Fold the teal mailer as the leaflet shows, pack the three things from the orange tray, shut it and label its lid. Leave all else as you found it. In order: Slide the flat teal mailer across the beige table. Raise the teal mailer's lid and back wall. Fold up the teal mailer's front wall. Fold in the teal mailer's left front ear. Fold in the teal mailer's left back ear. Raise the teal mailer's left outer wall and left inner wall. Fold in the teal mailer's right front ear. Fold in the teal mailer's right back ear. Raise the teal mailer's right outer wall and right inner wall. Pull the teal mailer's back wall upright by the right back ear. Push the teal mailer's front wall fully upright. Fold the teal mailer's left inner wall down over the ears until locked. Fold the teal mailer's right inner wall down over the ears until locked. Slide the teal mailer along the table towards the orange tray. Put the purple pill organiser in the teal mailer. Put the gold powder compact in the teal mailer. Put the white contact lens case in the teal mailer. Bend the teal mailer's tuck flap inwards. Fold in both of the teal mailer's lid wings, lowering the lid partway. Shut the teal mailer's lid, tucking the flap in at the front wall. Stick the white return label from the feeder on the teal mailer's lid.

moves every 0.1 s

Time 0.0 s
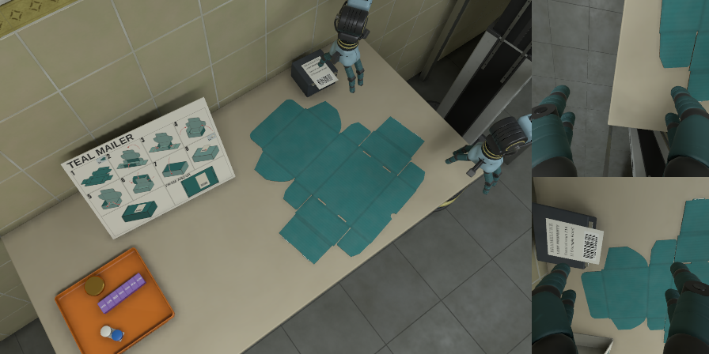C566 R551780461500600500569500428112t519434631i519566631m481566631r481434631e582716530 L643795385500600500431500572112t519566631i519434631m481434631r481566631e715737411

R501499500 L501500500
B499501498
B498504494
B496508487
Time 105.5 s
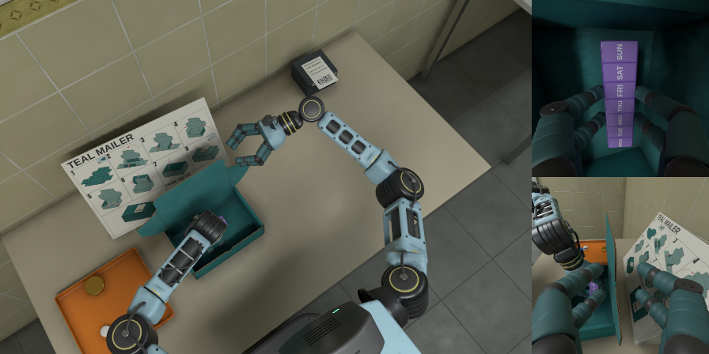C566 R476760382414529458455495589038t519473631i519527631m481527631r481473631e580762355 L450818344482596522444472578031t519523631i519476631m481476631r481523631e424754264

L496519503
L497512501
hold
hold
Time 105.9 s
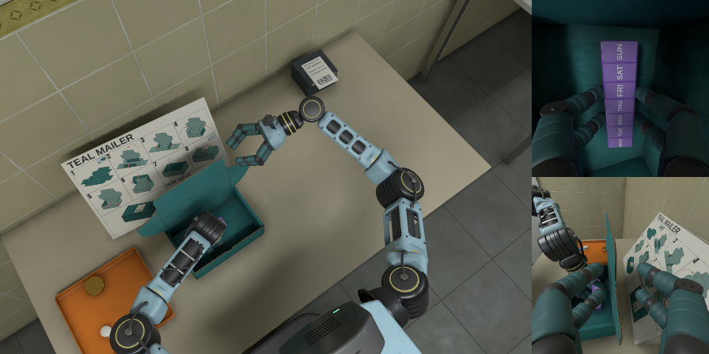C566 R476760382414529458455495589038t519473631i519527631m481527631r481473631e580762355 L449822345482596523444471578031t519523631i519476631m481476631r481523631e425757265

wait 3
Lt500495499i500509498m500508498r500493498
Lt500499500i500499500m500499500r500499500
Lt500502500i500498500m500498500r500502500
Lt500504500i500496500m500496500r500504500
Lt500508500i500494500m500494500r500508500
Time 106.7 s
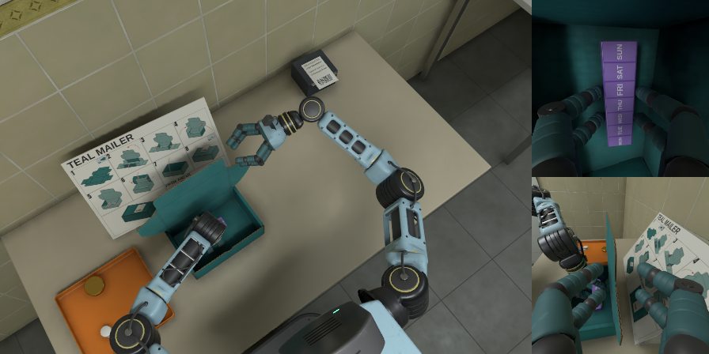C566 R476760382414529458455495589038t519473631i519527631m481527631r481473631e580762355 L449822345482596523444471578038t519526631i519472632m481473631r481526631e425757265

hold
Lt500504500i500497500m500497500r500504500
hold
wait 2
L504482495
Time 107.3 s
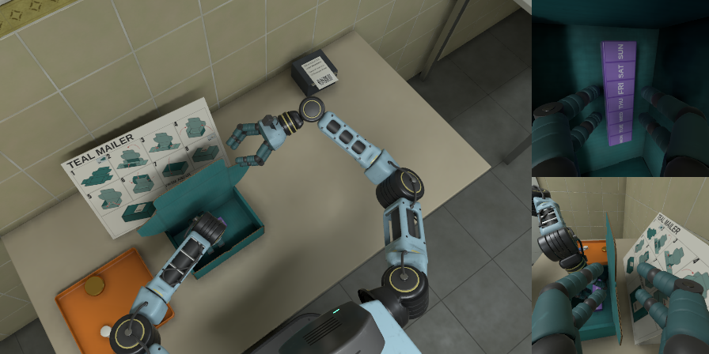C566 R476760382414529458455495589038t519473631i519527631m481527631r481473631e580762355 L449822345482596523444471578046t519531631i519468632m481469631r481531631e425757265

L507463491
L508448485500499500500e491475494
L506447483500498500500
L504462487
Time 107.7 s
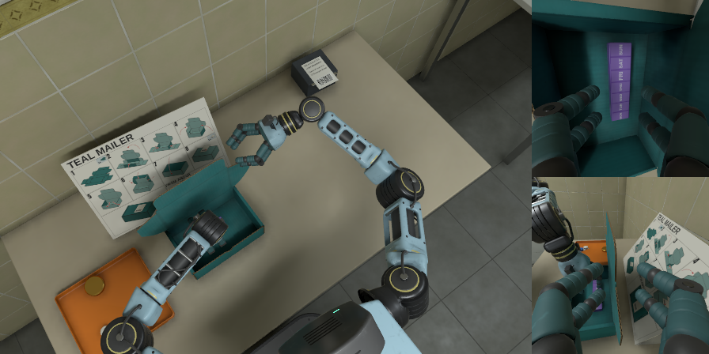C566 R476760382414529458455495589038t519473631i519527631m481527631r481473631e580762355 L451809342482596523444471577046t519531631i519468632m481469631r481531631e422750263

hold
L500495497
hold
hold
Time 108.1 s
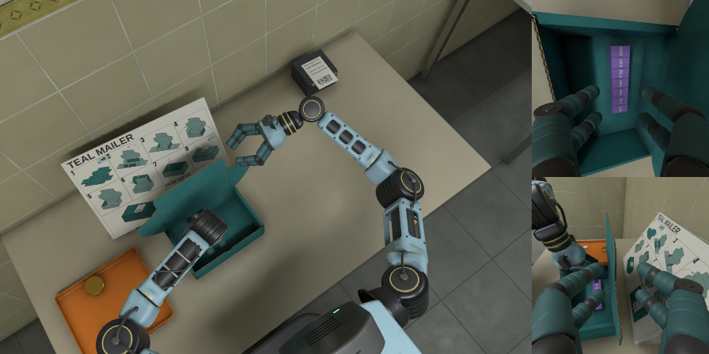C566 R476760382414529458455495589038t519473631i519527631m481527631r481473631e580762355 L452802339482596523443471577046t519531631i519468632m481469631r481531631e421748262

hold
hold
L493489489500494498500t500512500i500489500m500488500r500512500
L484480478500488496500t500517500i500483500m500483500r500517500
L468482466500479494500i500485499
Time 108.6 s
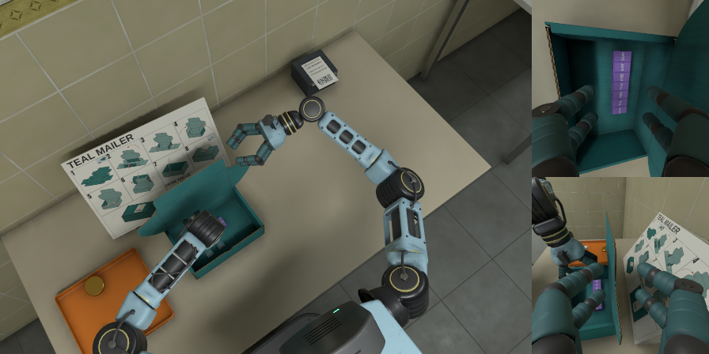C566 R476760382414529458455495589038t519473631i519527631m481527631r481473631e580762355 L451800338482596522439472574058t519538631i519464632m481464632r481536631e419747259

L454491457500472492500
L445498451500466490500
L442500449499464489500e477500442
L439501453499463489500
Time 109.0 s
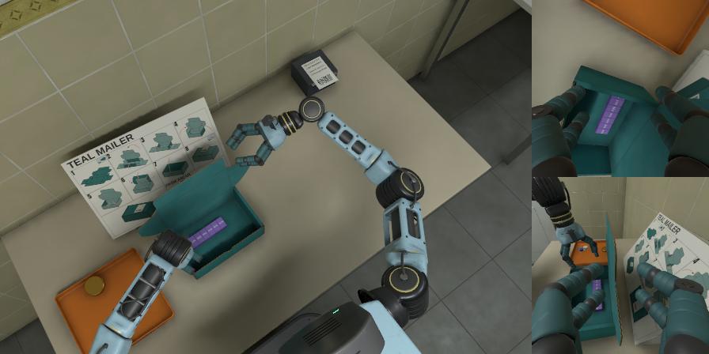C566 R476760382414529458455495589038t519473631i519527631m481527631r481473631e580762355 L435797323485597517415479549080t519548631i519452631m481453631r481548631e410747241

L436503460498463490500
L431507473497463492500
L427511485496463493500
L426512494496463494500
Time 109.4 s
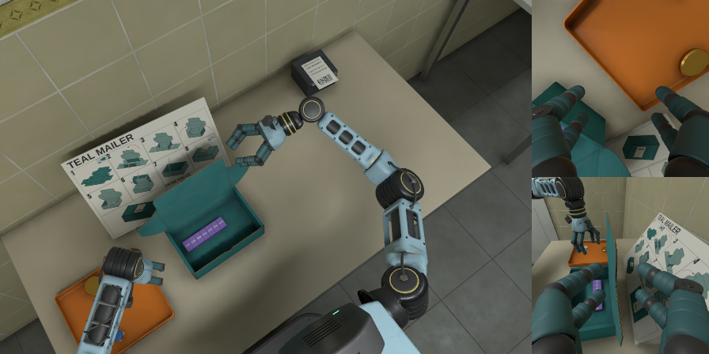C566 R476760382414529458455495589038t519473631i519527631m481527631r481473631e580762356 L408799309492599509400492500080t519548631i519452631m481452631r481548631e407748228

L425513496496463495500
L425513496497463495500
L428513495497465496500
L443510496498472497500
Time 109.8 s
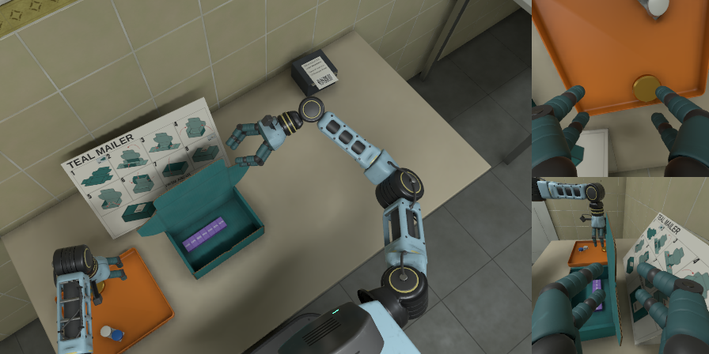C566 R476760382414529459455495589038t519473631i519527631m481527631r481473631e580762356 L381804307499600502410499456080t519548631i519452631m481452631r481548631e409750234

L462507497498481499500
L481503498499490500500
hold
hold
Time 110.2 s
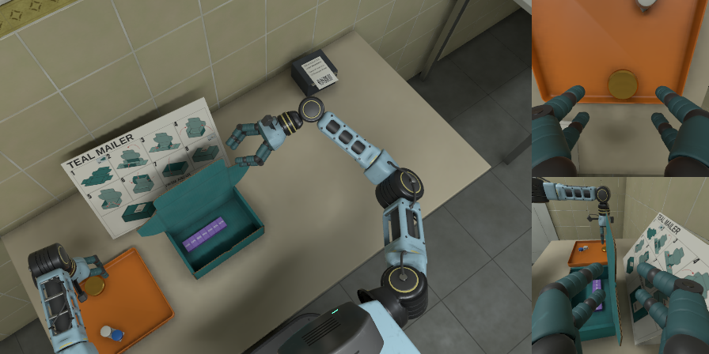C566 R476760382414529458455495589038t519473631i519527631m481527631r481473631e580762356 L371806307501600500419500442080t519548631i519452631m481452631r481548631e410750240

hold
hold
L500516499t500495500i500506500m500504500r500495500e502503503
L501531499
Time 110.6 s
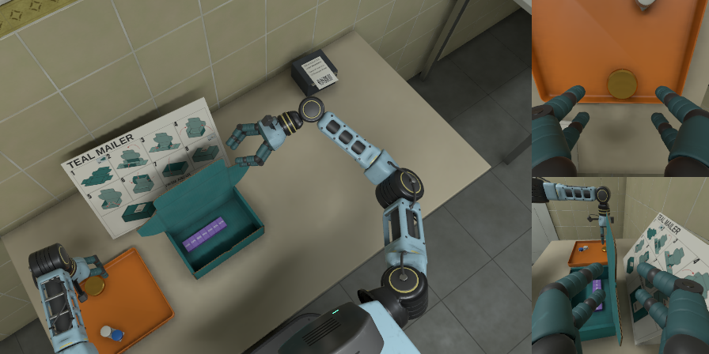C566 R476760382414529458455495589038t519473631i519527631m481527631r481473631e580762355 L371806307500600500419500442080t519548631i519452631m481452631r481548631e410751240

L501538499t500495500i500506500m500504500r500495500
L501534499t500495500i500506500m500504500r500495500
L501529499t500495500i500506500m500504500r500495500
L501524499t500495500i500505500m500504500r500495500
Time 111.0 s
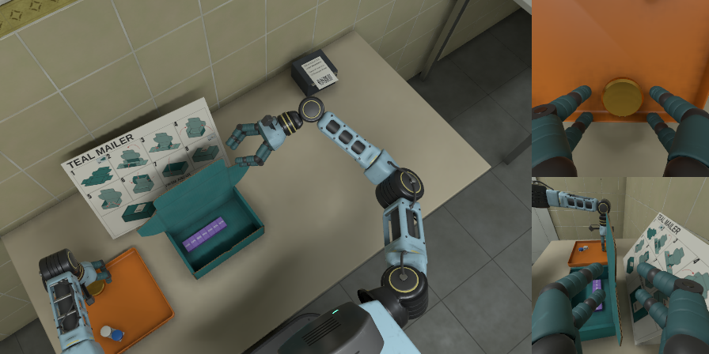C566 R476760382414529458455495589038t519473631i519527631m481527631r481473631e580762355 L371820307500600499419500442064t519540631i519460631m481458631r481541631e411755242

Lt500495500i500505500m500504500r500495500
L501504499t500495500i500505500m500505500r500495500
Lt500495500i500505500r500495500
Lt500495500i500505500m500505500r500495500
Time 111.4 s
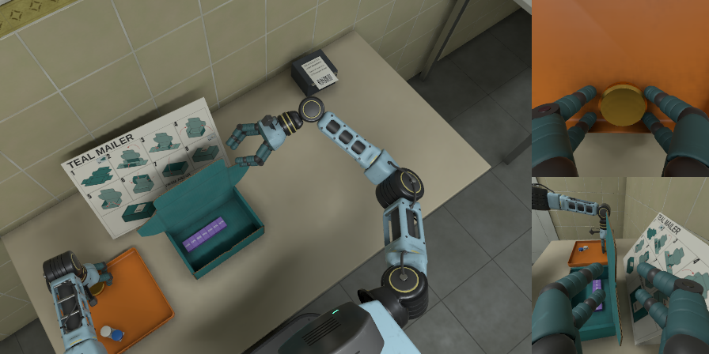C566 R476760382414529458455495589038t519473631i519527631m481527631r481473631e580762355 L371824307500600500419500442052t519534631i519465631m481462631r481536631e412757242

L501498499t500495500i500505500m500505500r500495500
Lt500495500i500505500m500505500r500495500
Lt500495500i500505500m500505500r500495500
Lt500495500i500505500m500505500r500495500
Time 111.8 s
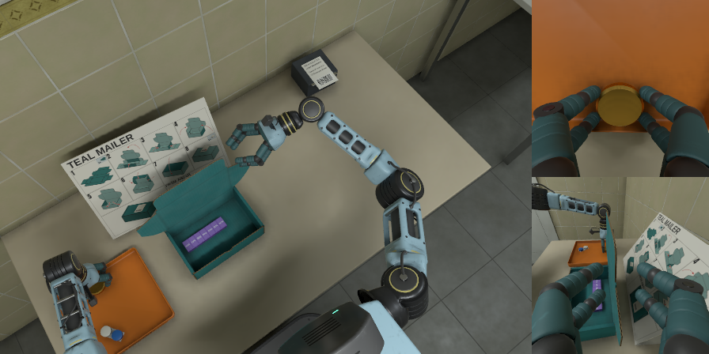C566 R476760382414529458455495589038t519473631i519527631m481527631r481473631e580762355 L371824307500600500419500442042t519528631i519470631m481468631r481530631e412757242

Lt500501500i500499500m500501500r500501500
Lt500497499i500506499m500506499r500494499
Lt500493498i500512497m500512497r500488497
Lt500489497i500517496m500516496r500484496
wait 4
L499479499
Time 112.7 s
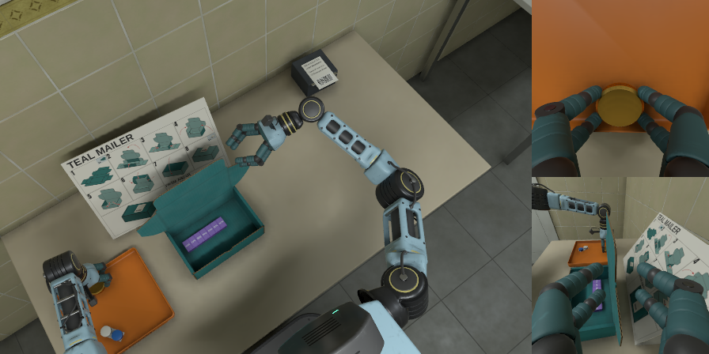C566 R476760382414529458455495589038t519473631i519527631m481527631r481473631e580762355 L371823307500600500419500442039t519527630i519472631m481470631r481529631e412757242

L499460499
L505448499
L515450500
L532462501e495485485
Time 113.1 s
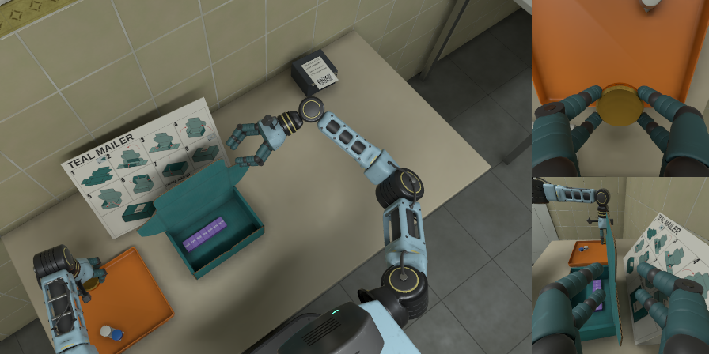C566 R476760382414529458455495589038t519473631i519527631m481527631r481473631e580762355 L373808307500600500419500442039t519527630i519472631m481470631r481529631e410751239

L549476502e495490483
L566485502
L577488502
L581487502
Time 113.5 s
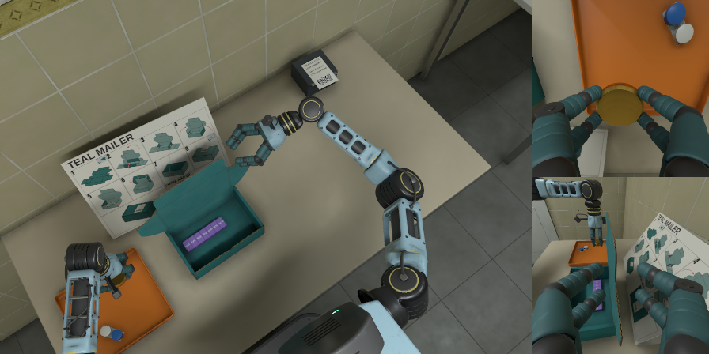C566 R476760382414529458455495589038t519473631i519527631m481527631r481473631e580762355 L397801308499600500419499442039t519527630i519472631m481470631r481529631e408748233

L582488502
L580489509e503497515
L578493518
L575496531
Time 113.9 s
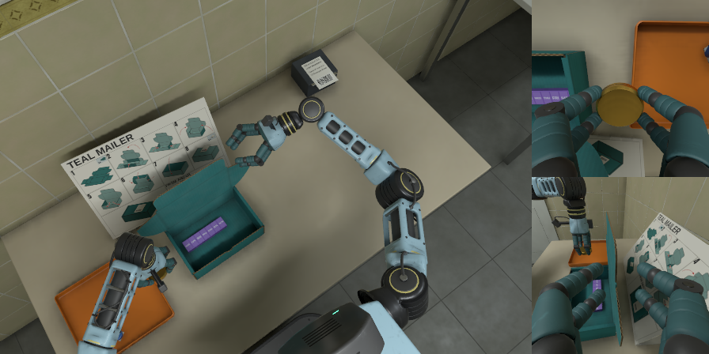C566 R476760382414529458455495589038t519473631i519527631m481527631r481473631e580762356 L425797313499600500419499442039t519527630i519472631m481470631r481529631e409748236

L572498539
L568499541
L563501537
L551511529e526504540
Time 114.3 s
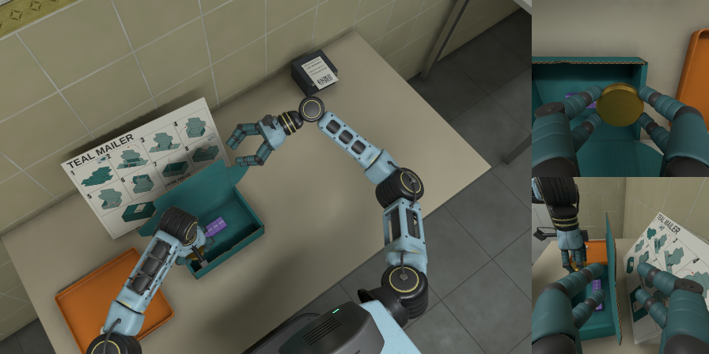C566 R476760382414529458455495589038t519473631i519527631m481527631r481473631e580762356 L448797328499600499419499442039t519527630i519472631m481470631r481529631e417749256

L537526520e521510528
L520545510e513519514
L507557503e507523505
L500552499e503522499
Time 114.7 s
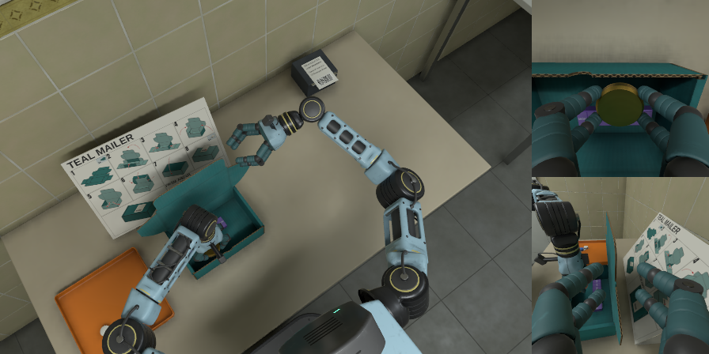C566 R476760382414529458455495589038t519473631i519527631m481527631r481473631e580762355 L455813332500600499419499442039t519527630i519472631m481470631r481529631e422754263

L499540498
L500528498
L500520498
L500512498
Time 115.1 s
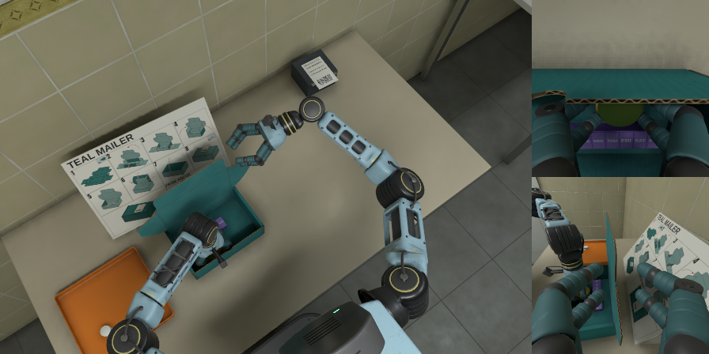C566 R476760382414529458455495589038t519473631i519527631m481527631r481473631e580762355 L454823332500600499419500442039t519527630i519472631m481470631r481529631e423759262

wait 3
Lt500494499i500511498m500511498r500489498
Lt500498499i500504499m500504499r500496499
Lt500501500i500499500m500499500r500501500
Lt500503500i500497500m500497500r500503500
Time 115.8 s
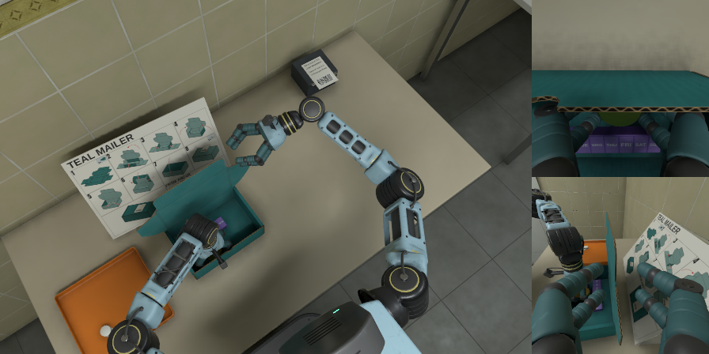C566 R476760382414529458455495589038t519473631i519527631m481527631r481473631e580762355 L454824331500600500419500442042t519528630i519470631m481468631r481530631e423760262

Lt500505500i500495500m500495500r500505500
Lt500508500i500493500m500493500r500507500
Li500495500m500496500r500505500
Lm500499500r500502500
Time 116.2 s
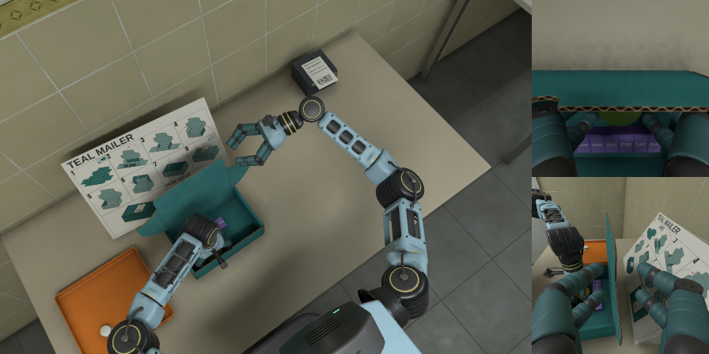C566 R476760382414529458455495589038t519473631i519527631m481527631r481473631e580762355 L454824331500600500419500442056t519536630i519464631m481463631r481536631e423760262

hold
hold
L500479499t499497500i500504500m500504500r500496500
L501457500t499493500i500509499m500509499r500491499
L500439499t500498501i500503500m500503500r500497500
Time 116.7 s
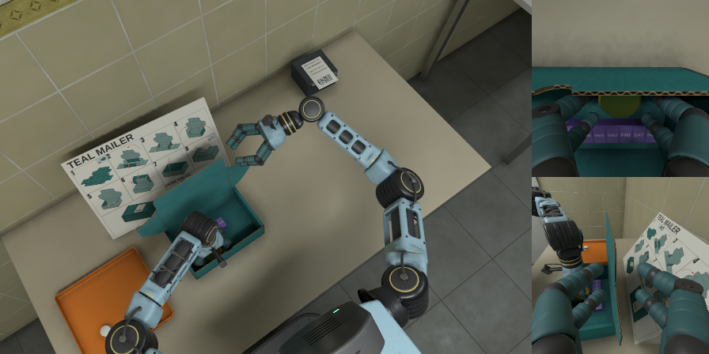C566 R476760382414529458455495589038t519473631i519527631m481527631r481473631e580762355 L454817332500600500419500442050t518534630i519467631m481467631r481533631e423757262

L497435497500499500500t500501500i500498500m500498500r500502500
L485447489500496500500e490477491
L471464480500493500500t500502500e483481479
L452482469500489500500
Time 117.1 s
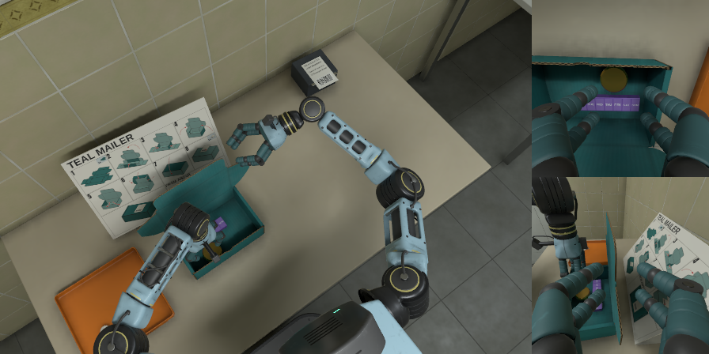C566 R476760382414529458455495589038t519473631i519527631m481527631r481473631e580762355 L450798329500600501421500438052t518534631i519466631m481465631r481534631e419749258

L438494461499486500500
L431500457499484500500
L431503454499484500500
L435505450499484500500
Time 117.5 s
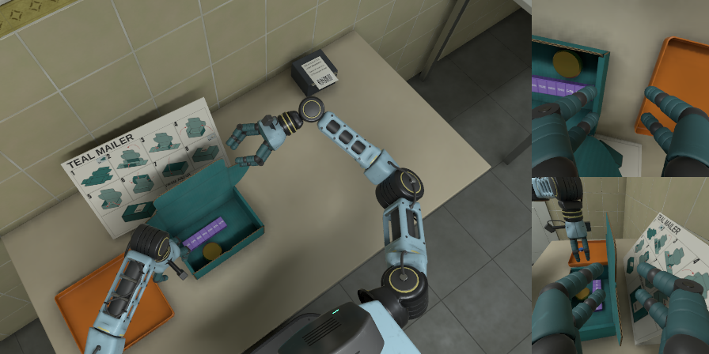C566 R476760382414529458455495589038t519473631i519527631m481527631r481473631e580762355 L427797314500600500434500425053t518535631i519466631m481465631r481534631e410748240

L440509445499484500500
L444513441499484501500e493498438
L446515439500484501500
L447516438500484501500
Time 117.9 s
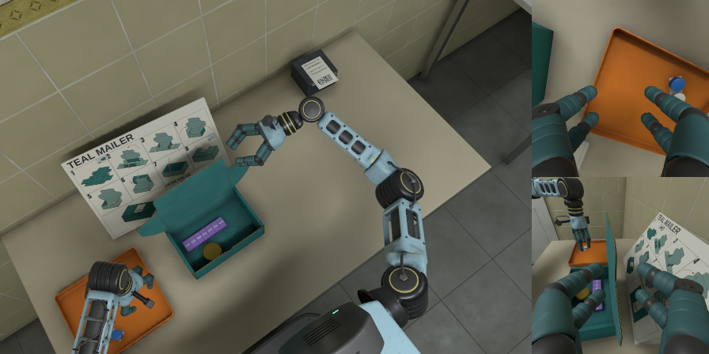C566 R476760382414529458455495589038t519473631i519527631m481527631r481473631e580762356 L406801294500600500450500414053t518535631i519466631m481465631r481534631e407748217

L450515440499484500500
L460512451499487500500
L473508466499491500500
L486504482
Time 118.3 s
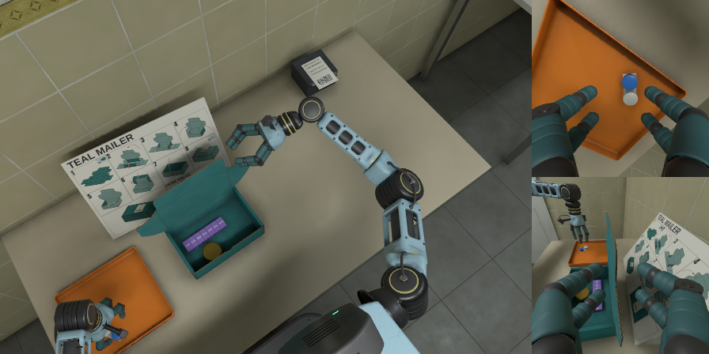C566 R476760382414529458455495589038t519473631i519527631m481527631r481473631e580762356 L391806276501600500465501406053t518535631i519466631m481465631r481534631e410748201

L495501493499498501500
hold
hold
L501499500
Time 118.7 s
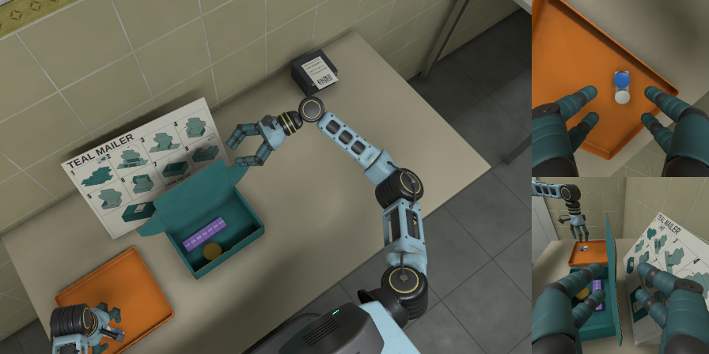C566 R476760382414529458455495589038t519473631i519527631m481527631r481473631e580762356 L390806274500600500466500406053t518535631i519466631m481465631r481534631e410748200

hold
hold
L501499500
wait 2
L499515500500498500500t500498500i500503500m500503500r500497500
L497530500500495500500t500494499i500509499m500509499r500491499
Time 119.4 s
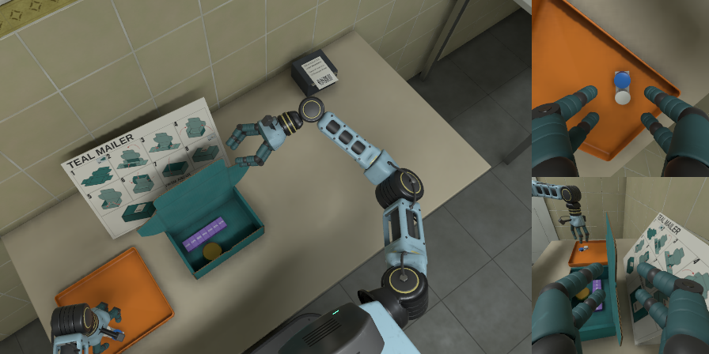C566 R476760382414529458455495589038t519473631i519527631m481527631r481473631e580762356 L389809274500600499468499405051t518534631i519467631m481466631r481533631e410749201

L497538500t500498500i500503500m500503500r500497500
L498535500501497500500t500494499i500508499m500508499r500492499
L499528499t500501501i500497501m500497501r500503501
L500521499
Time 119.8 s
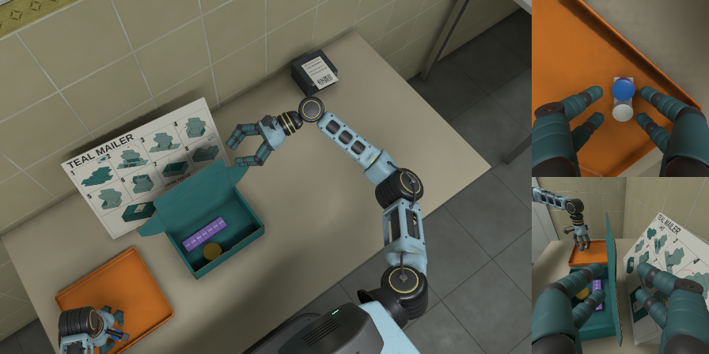C566 R476760382414529458455495589038t519473631i519527631m481527631r481473631e580762356 L388821275500600500471500404043t518531631i519471631m481471631r481529631e410752202

L501512499
Lm500498500
hold
hold
Lt500495500i500505500m500505500r500495500
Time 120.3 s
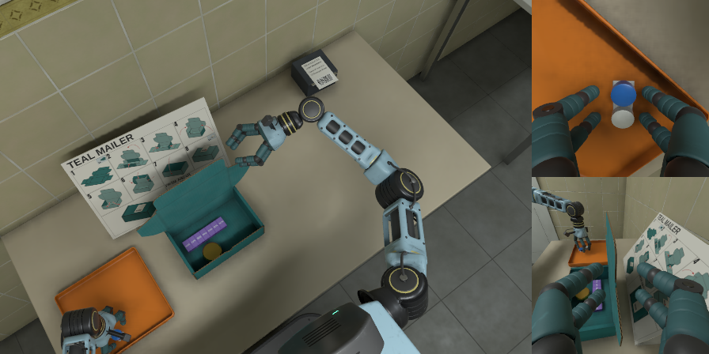C566 R476760382414529458455495589038t519473631i519527631m481527631r481473631e580762356 L388823274500600500471500404047t518532631i519468631m481468631r481532631e410752202

hold
Lt500495500i500505500m500505500r500495500
Lt500494500i500505500m500505500r500495500
Lt500494500i500506500m500505500r500494500
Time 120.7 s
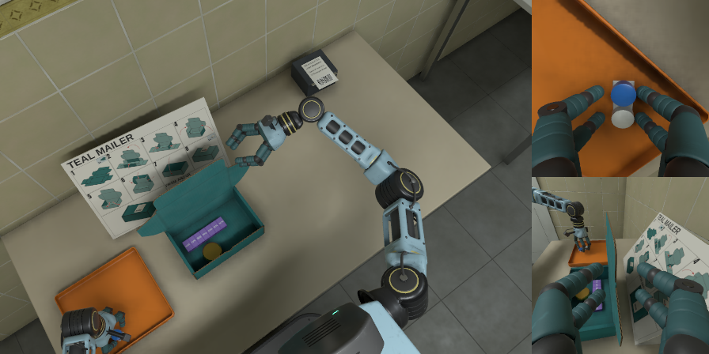C566 R476760382414529458455495589038t519473631i519527631m481527631r481473631e580762356 L388823274500600500471500404034t518525631i519474631m481474631r481526631e410752202

Lt500494500i500506500m500505500r500494500
Lt500494500i500506500m500505500r500494500
Lt500494500i500506500m500505500r500494500
Lt500499500i500501500m500505500r500494500
Lt500496498i500506498m500505498r500495498
